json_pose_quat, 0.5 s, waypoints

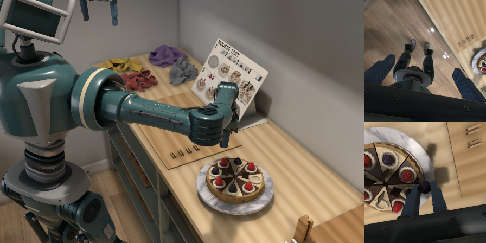R 332 -504 144, -1 1 -100, 72 69 0, 21. L 352 -18 520, 0 0 -100, 0 -100 0, 110. Base. Camera -645 -783 928, 75 34 -57, 41 -91 0
{"right": {"position": [0.332, -0.504, 0.144], "rotation": [0.003, -0.391, -0.920, -0.001], "gripper": 0.021}, "left": {"position": [0.352, -0.018, 0.520], "rotation": [0.000, 1.000, 0.000, 0.000], "gripper": 0.110}, "base": [0.000, 0.000, 0.000]}

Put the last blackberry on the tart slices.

{"right": {"position": [0.281, -0.616, 0.141], "rotation": [0.003, -0.377, -0.926, 0.000], "gripper": 0.020}}
